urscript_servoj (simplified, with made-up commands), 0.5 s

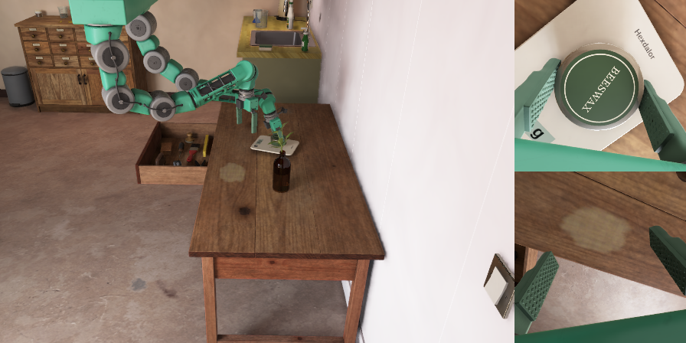R joints -26 2 54 54 127 140 -63, 476 0 965, 0 2 -100, 58 -81 -2, 104. L joints -1 20 21 43 151 77 2, 636 255 779, 32 12 -94, 35 -94 0, 83. Torso joints 354. Base. Camera 524 -1804 1753, 0 87 -49, 100 1 1
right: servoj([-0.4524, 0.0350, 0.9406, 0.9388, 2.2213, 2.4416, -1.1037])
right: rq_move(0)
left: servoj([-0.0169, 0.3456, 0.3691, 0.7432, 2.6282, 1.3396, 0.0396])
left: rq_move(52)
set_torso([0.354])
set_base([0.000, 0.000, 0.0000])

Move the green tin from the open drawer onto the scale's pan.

left: servoj([-0.0211, 0.3600, 0.3422, 0.7234, 2.6281, 1.2953, 0.0674])
left: rq_move(73)
